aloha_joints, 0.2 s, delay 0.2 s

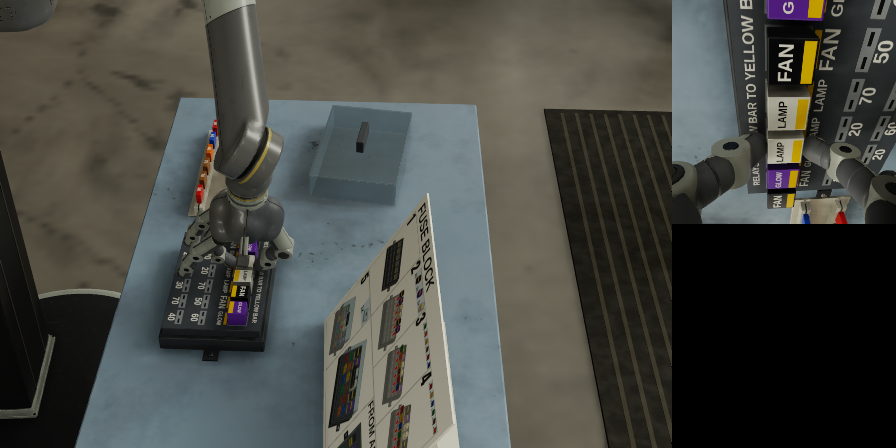R joints 18 77 -41 81 39 74 85, 473 -361 919, -8 27 -96, -99 9 10, 27, tips 0 -26 175, 30 95 176, 0 25 177, -30 95 176. Torso joints 995. Camera 574 -1607 2027, 3 77 -64, 100 -4 0
[0.321, 1.336, -0.715, 1.409, 0.672, 1.288, 1.486, 0.18, 0.000, -0.026, 0.175, 0.030, 0.095, 0.176, 0.000, 0.025, 0.177, -0.030, 0.095, 0.176, 0.995]

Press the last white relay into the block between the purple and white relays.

[0.243, 1.223, -0.741, 1.555, 0.675, 1.256, 1.481, 0.18, 0.000, -0.029, 0.176, 0.030, 0.125, 0.157, 0.000, 0.022, 0.178, -0.030, 0.125, 0.157, 0.995]
